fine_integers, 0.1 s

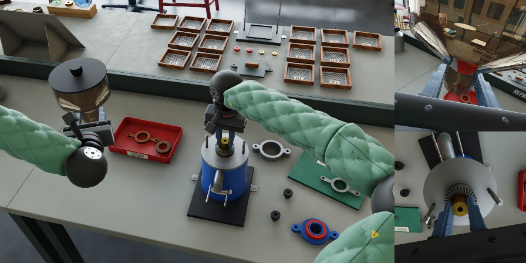R 813 -144 210, 0 0 -100, -1 100 0, 23. L 668 180 371, 86 48 -16, 49 -87 0, 47. Base. Camera 103 -318 1016, 65 24 -72, 31 -95 -4
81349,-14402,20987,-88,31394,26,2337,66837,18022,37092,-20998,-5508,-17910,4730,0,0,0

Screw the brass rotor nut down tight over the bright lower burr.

81346,-14361,21041,7776,30422,19,0,66840,17997,37142,-20986,-5506,-17927,3738,2,-3,-2
